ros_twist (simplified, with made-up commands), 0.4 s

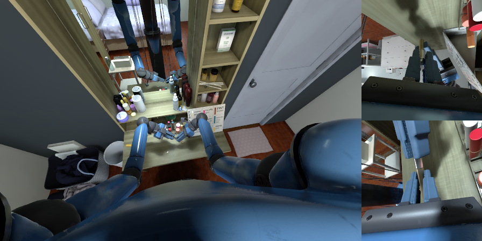R 444 -63 90, -26 75 -61, 92 0 -39, 13. L 456 -19 118, -27 -72 -64, 87 -46 16, 13. Base. Camera 98 -13 893, 52 -10 -85, -19 -98 0

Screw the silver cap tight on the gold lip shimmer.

right_twist: {linear: {x: 0.000, y: 0.000, z: 0.000}, angular: {x: 0.00, y: 0.00, z: 0.00}}
right_gripper: {position: 0.000}
left_twist: {linear: {x: 0.000, y: 0.002, z: 0.001}, angular: {x: -0.53, y: -1.47, z: -1.30}}
left_gripper: {position: 0.000}
cmd_vel: {linear: {x: 0.000, y: 0.000}, angular: {z: 0.000}}
